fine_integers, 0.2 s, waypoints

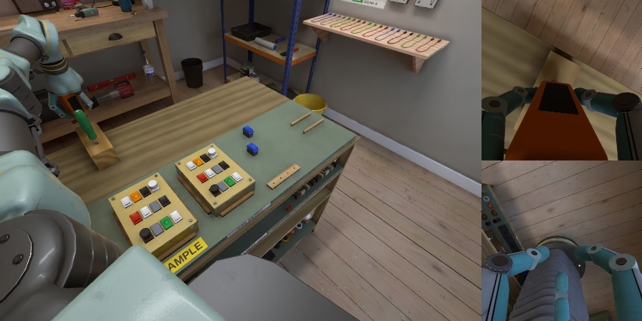R 444 -333 148, 0 0 -100, -89 -46 0, 38, tips 0 -27 146, 23 14 146, -23 13 147. L 304 850 159, 4 21 -98, 71 68 18, 35, tips 0 23 143, 26 -25 146, -14 10 137. Base. Head 36 46. Camera 90 49 582, 56 41 -72, 58 -81 0
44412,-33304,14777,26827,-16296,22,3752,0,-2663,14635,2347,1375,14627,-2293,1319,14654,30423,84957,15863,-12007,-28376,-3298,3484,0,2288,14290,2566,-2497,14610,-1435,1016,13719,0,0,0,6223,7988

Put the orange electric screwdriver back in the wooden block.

44456,-33425,14687,26765,-16467,10,3764,0,-2673,14634,2351,1390,14621,-2309,1317,14649,30475,84921,14298,-12010,-28422,-3331,1972,-100,2288,14290,666,-1097,13910,-750,199,13642,-6,3,4,6212,7991
